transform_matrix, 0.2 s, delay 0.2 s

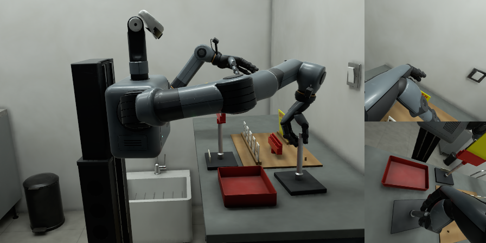R 587 -46 1007, 33 -17 -93, -83 42 -37, 13, tips 16 31 123, 25 61 125, 6 60 124, -13 57 121. L 443 392 1186, 59 -59 -55, -71 -71 0, 96, tips 17 13 122, 29 -106 124, 6 -107 125, -18 -107 121. Base. Camera 326 -1172 1384, -11 96 -26, 99 10 -5
right matrix: -0.450 -0.829 0.332 0.587 -0.893 0.415 -0.173 -0.046 0.006 -0.375 -0.927 1.007; gripper: 0.013; thumb: 0.016 0.031 0.123; index: 0.025 0.061 0.125; middle: 0.006 0.060 0.124; ring: -0.013 0.057 0.121
left matrix: 0.389 -0.708 0.589 0.443 -0.385 -0.706 -0.595 0.392 0.837 0.005 -0.547 1.186; gripper: 0.096; thumb: 0.017 0.013 0.122; index: 0.029 -0.106 0.124; middle: 0.006 -0.107 0.125; ring: -0.018 -0.107 0.121
base: 0.000 0.000 0.000

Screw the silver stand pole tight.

right matrix: -0.973 -0.212 0.086 0.590 -0.229 0.902 -0.366 -0.045 0.000 -0.376 -0.927 1.007; gripper: 0.000; thumb: 0.018 0.045 0.120; index: 0.024 0.054 0.122; middle: 0.006 0.058 0.123; ring: -0.014 0.058 0.121
